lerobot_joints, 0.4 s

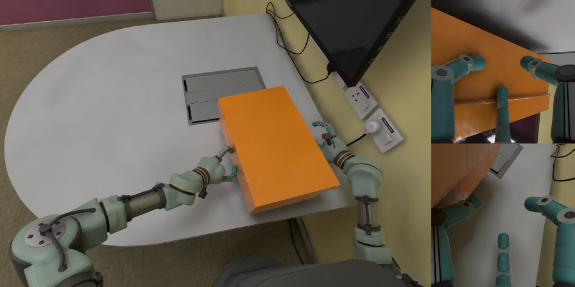R joints 11 5 9 107 43 -65 89, 610 -253 90, 90 17 -41, 17 -98 -3, 66, tips 0 -41 147, 35 20 146, -35 21 146. L joints 77 43 -111 105 18 -20 22, 560 73 92, 52 -64 -56, 37 76 -53, 53, tips 0 34 147, 29 -18 147, -29 -18 147. Torso joints 359. Camera 241 175 761, 50 -10 -86, -18 -98 0
{"right_j1.pos": 11.0, "right_j2.pos": 5.4, "right_j3.pos": 9.1, "right_j4.pos": 106.7, "right_j5.pos": 42.7, "right_j6.pos": -64.9, "right_j7.pos": 89.2, "right_grip.pos": 46, "right_thumb_x.pos": 0.0, "right_thumb_y.pos": -41.5, "right_thumb_z.pos": 146.6, "right_index_x.pos": 35.2, "right_index_y.pos": 20.1, "right_index_z.pos": 146.3, "right_middle_x.pos": -35.1, "right_middle_y.pos": 20.8, "right_middle_z.pos": 146.3, "left_j1.pos": 76.5, "left_j2.pos": 42.6, "left_j3.pos": -111.1, "left_j4.pos": 105.1, "left_j5.pos": 17.5, "left_j6.pos": -20.2, "left_j7.pos": 22.0, "left_grip.pos": 37, "left_thumb_x.pos": 0.0, "left_thumb_y.pos": 34.5, "left_thumb_z.pos": 146.6, "left_index_x.pos": 29.5, "left_index_y.pos": -17.8, "left_index_z.pos": 146.5, "left_middle_x.pos": -29.2, "left_middle_y.pos": -17.7, "left_middle_z.pos": 146.7, "t1.pos": 359.3}

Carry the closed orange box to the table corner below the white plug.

{"right_j1.pos": 3.5, "right_j2.pos": 0.1, "right_j3.pos": 15.4, "right_j4.pos": 115.9, "right_j5.pos": 23.5, "right_j6.pos": -62.3, "right_j7.pos": 101.8, "right_grip.pos": 49, "right_thumb_x.pos": 0.0, "right_thumb_y.pos": -48.0, "right_thumb_z.pos": 146.1, "right_index_x.pos": 35.5, "right_index_y.pos": 20.2, "right_index_z.pos": 146.3, "right_middle_x.pos": -35.3, "right_middle_y.pos": 21.1, "right_middle_z.pos": 146.3, "left_j1.pos": 85.7, "left_j2.pos": 22.2, "left_j3.pos": -125.9, "left_j4.pos": 78.5, "left_j5.pos": 15.2, "left_j6.pos": 13.4, "left_j7.pos": 13.1, "left_grip.pos": 48, "left_thumb_x.pos": 0.0, "left_thumb_y.pos": 35.1, "left_thumb_z.pos": 146.7, "left_index_x.pos": 36.2, "left_index_y.pos": -27.7, "left_index_z.pos": 148.4, "left_middle_x.pos": -33.1, "left_middle_y.pos": -31.7, "left_middle_z.pos": 147.7, "t1.pos": 359.6}
